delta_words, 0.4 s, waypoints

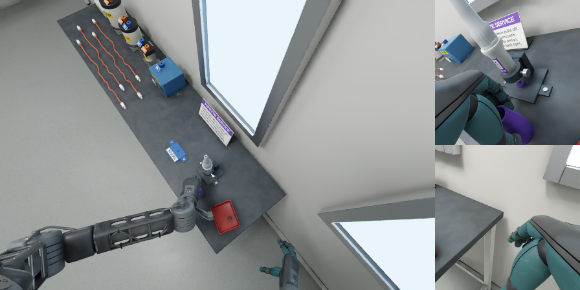R 198 866 -93, -32 91 27, 65 0 76, 96, tips 15 -12 123, 21 106 124, 4 106 125, -13 107 122. L -84 881 140, 1 100 1, -2 1 -100, 36, tips 15 -21 124, 24 -72 126, 6 -72 125, -10 -40 66. Base. Camera 934, 0 93 36, 100 0 0

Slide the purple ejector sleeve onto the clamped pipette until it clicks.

R down 1 away 1 tipleft 1t500500500 L right 1 tipaway 0 close 19t500498500i500505500m500502501r500500500 B500500500
